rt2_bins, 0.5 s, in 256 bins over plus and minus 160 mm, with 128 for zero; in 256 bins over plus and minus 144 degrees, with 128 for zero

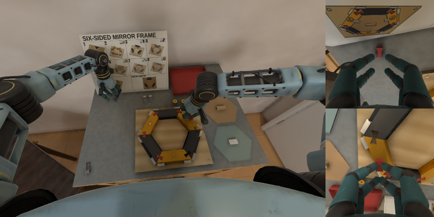R 401 -155 79, 14 3 -99, -20 98 0, 3, tips 19 -10 130, 19 10 130, -19 4 131, -19 -7 131. L 561 229 38, -14 3 -99, -19 -98 0, 21, tips 19 19 131, 19 -19 131, -19 -19 131, -19 19 131. Base. Head -5 58. Camera 123 -6 587, 53 -5 -85, -9 -100 0

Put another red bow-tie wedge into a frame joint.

0 106 115 110 128 128 122 255 128 128 128 128 128 128 128 128 128 128 128 128 128 128 128 128 128 128 206 128 128 128 128 128 128 128 128 128 128 128 128 128 128 128 128 128
